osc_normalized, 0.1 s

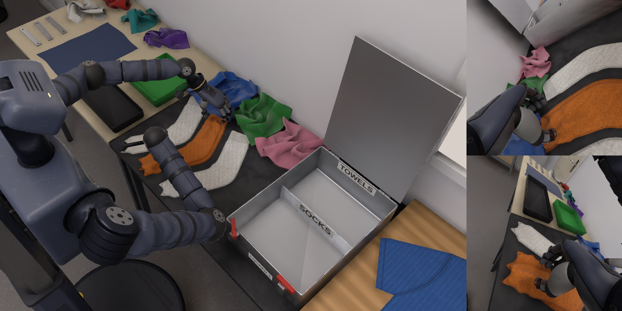R 399 145 864, 0 0 -100, 47 88 0, 26, tips 15 26 124, 21 67 125, 4 67 125, -12 65 122, -28 66 110. L 661 130 864, 0 0 -100, -46 89 0, 52, tips 15 -14 125, 21 -80 125, 4 -80 125, -12 -81 122, -27 -83 109. Base. Camera -26 -738 2062, 41 46 -79, 73 -68 -1

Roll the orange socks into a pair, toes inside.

[-0.001, 0.002, 0.059, 0.000, 0.000, 0.000, -0.07, 0.000, -0.011, 0.000, 0.000, 0.012, 0.000, 0.000, 0.012, 0.000, 0.000, 0.009, 0.000, 0.003, 0.024, -0.002, 0.000, 0.000, 0.057, 0.000, 0.000, 0.000, -0.07, 0.000, 0.000, 0.000, 0.000, 0.000, 0.000, 0.000, 0.000, 0.000, 0.000, 0.000, 0.000, 0.000, 0.000, 0.000, 0.000, 0.000, 0.000]
